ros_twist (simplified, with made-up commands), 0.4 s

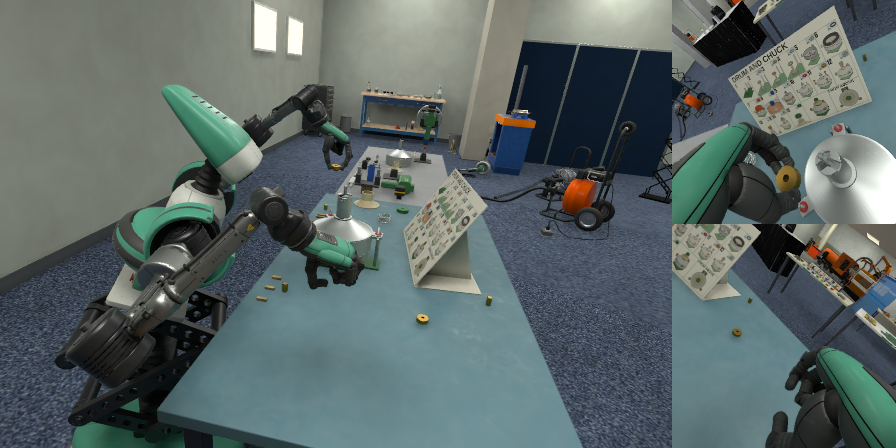R 397 -427 206, 16 9 -98, 99 -1 16, 15, tips 17 26 106, 17 68 107, 7 43 74, -10 40 66, -21 39 59. L 514 119 308, 0 0 -100, -100 -2 0, 22, tips 16 -29 124, 24 -66 125, 6 -66 125, -10 -42 56, -22 -42 51. Base. Camera 218 -1064 598, 24 90 -37, 97 -22 8

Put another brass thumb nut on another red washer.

right_twist: {linear: {x: 0.000, y: 0.000, z: 0.000}, angular: {x: 0.00, y: 0.00, z: 0.00}}
right_gripper: {position: 0.015}
right_thumb: {thumb_x: 0.000, thumb_y: 0.000, thumb_z: 0.000}
right_index: {index_x: 0.000, index_y: 0.000, index_z: 0.000}
right_middle: {middle_x: 0.000, middle_y: 0.000, middle_z: 0.000}
right_ring: {ring_x: 0.000, ring_y: 0.000, ring_z: 0.000}
right_little: {little_x: 0.000, little_y: 0.000, little_z: 0.000}
left_twist: {linear: {x: 0.031, y: 0.147, z: -0.114}, angular: {x: -0.01, y: 0.01, z: 0.68}}
left_gripper: {position: 0.007}
left_thumb: {thumb_x: 0.000, thumb_y: 0.000, thumb_z: 0.000}
left_index: {index_x: 0.000, index_y: 0.000, index_z: 0.000}
left_middle: {middle_x: 0.000, middle_y: 0.000, middle_z: 0.000}
left_ring: {ring_x: 0.000, ring_y: 0.000, ring_z: 0.000}
left_little: {little_x: 0.000, little_y: 0.000, little_z: 0.000}
cmd_vel: {linear: {x: 0.000, y: 0.000}, angular: {z: 0.000}}
